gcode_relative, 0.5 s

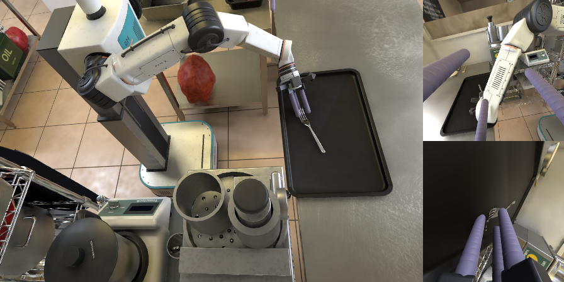R 725 -184 25, 26 -78 -56, 91 1 41, 30. L 601 75 359, -7 -100 -7, -100 6 3, 116. Camera 567 -784 940, -18 47 -86, 98 3 -19

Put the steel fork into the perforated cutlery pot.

T1 G91 G1 X0.4 Y0.2 Z9.5 A-0.2 B0.0 C0.0 S21.3
T2 G91 G1 X0.4 Y-0.2 Z-0.2
